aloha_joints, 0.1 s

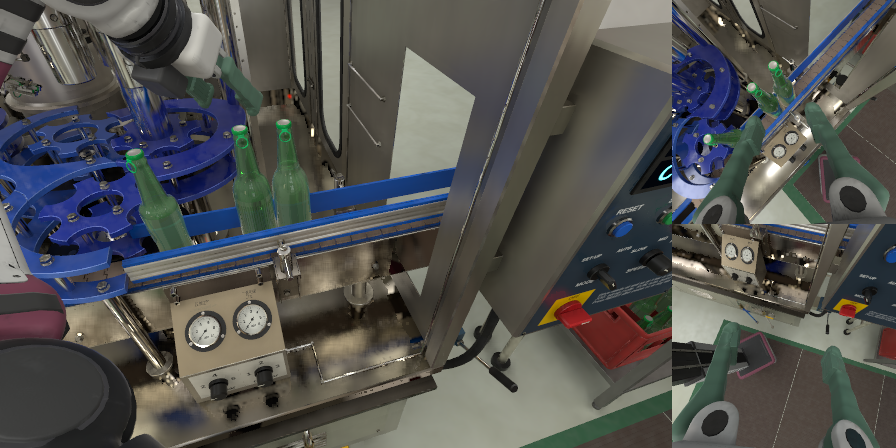R joints 38 66 118 -76 93 5, 364 -192 1312, 24 57 -79, 76 -61 -21, 100. L joints 51 88 108 -100 104 38, 428 359 1412, 65 12 -75, 18 -98 -1, 52. Torso joints 934. Head 29 43. Camera 123 40 1592, 64 35 -68, 48 -88 0
[0.885, 1.532, 1.893, -1.738, 1.809, 0.669, 0.52, 0.656, 1.151, 2.061, -1.334, 1.632, 0.094, 1.00, 0.934, 0.500, 0.752]

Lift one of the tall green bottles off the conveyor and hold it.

[0.859, 1.393, 1.830, -1.947, 1.784, 0.615, 0.52, 0.598, 0.918, 2.006, -1.465, 1.637, -0.069, 1.00, 0.933, 0.501, 0.751]
